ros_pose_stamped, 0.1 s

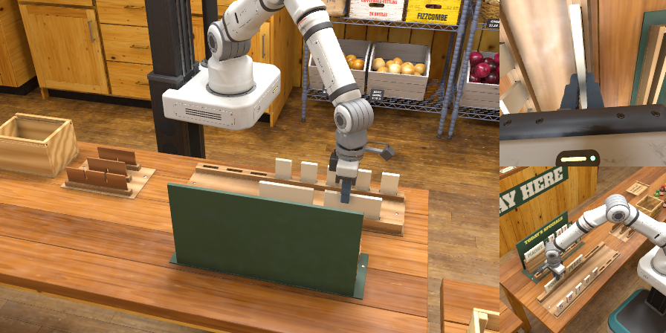R 537 -384 84, 0 0 -100, 11 -99 0, 9. Base. Camera 735 -1455 885, -32 77 -55, 93 38 -2
pose: {position: {x: 0.5374, y: -0.3840, z: 0.0844}, orientation: {x: 0.999, y: 0.055, z: 0.000, w: 0.000}}
gripper: {position: 0.0091}
base: {forward: 0.0000, left: 0.0000, turn_left: 0.000}

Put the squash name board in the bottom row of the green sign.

pose: {position: {x: 0.5376, y: -0.3842, z: 0.1019}, orientation: {x: 0.999, y: 0.055, z: 0.000, w: 0.000}}
gripper: {position: 0.0000}
